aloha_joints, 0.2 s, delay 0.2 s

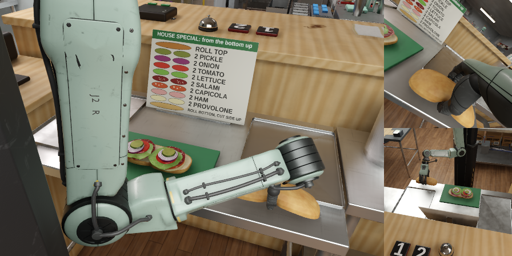R joints 32 -14 118 37 -80 -58, 435 -65 66, 10 5 -99, 89 45 11, 64, tips 20 15 149, 27 98 150, 5 98 150, -16 95 146. Torso joints 787. Base. Camera -117 -299 609, 61 58 -54, 70 -71 4
[0.567, -0.251, 2.061, 0.639, -1.401, -1.013, 0.56, 0.020, 0.015, 0.149, 0.027, 0.098, 0.150, 0.005, 0.098, 0.150, -0.016, 0.095, 0.146, 0.787, 0.000, 0.000, 0.000]

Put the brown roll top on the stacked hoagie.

[0.543, -0.244, 2.083, 0.622, -1.415, -0.974, 0.51, 0.019, 0.018, 0.149, 0.027, 0.096, 0.150, 0.005, 0.097, 0.150, -0.016, 0.092, 0.146, 0.787, 0.000, 0.000, 0.001]
